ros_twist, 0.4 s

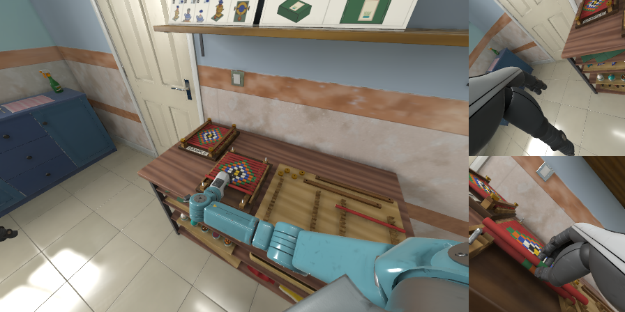R 571 -172 868, 36 -42 -83, 55 -62 56, 8, tips 15 35 124, 24 59 125, 6 59 125. L 367 336 1105, 0 0 -100, -100 0 0, 96, tips 15 12 123, 21 -106 124, 4 -106 125. Base. Head -22 41. Camera 127 -31 1433, 70 -28 -65, -37 -93 0

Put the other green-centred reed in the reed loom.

right_twist: {linear: {x: 0.001, y: 0.000, z: -0.039}, angular: {x: 0.03, y: -0.02, z: 0.00}}
right_gripper: {position: 0.000}
right_thumb: {thumb_x: 0.000, thumb_y: 0.000, thumb_z: 0.000}
right_index: {index_x: 0.000, index_y: 0.000, index_z: 0.000}
right_middle: {middle_x: 0.000, middle_y: 0.000, middle_z: 0.000}
left_twist: {linear: {x: 0.000, y: 0.000, z: 0.000}, angular: {x: 0.00, y: 0.00, z: 0.00}}
left_gripper: {position: 0.096}
left_thumb: {thumb_x: 0.000, thumb_y: 0.000, thumb_z: 0.000}
left_index: {index_x: 0.000, index_y: 0.000, index_z: 0.000}
left_middle: {middle_x: 0.000, middle_y: 0.000, middle_z: 0.000}
cmd_vel: {linear: {x: 0.000, y: 0.000}, angular: {z: 0.000}}
head: {pan: 0.00, tilt: 0.00}
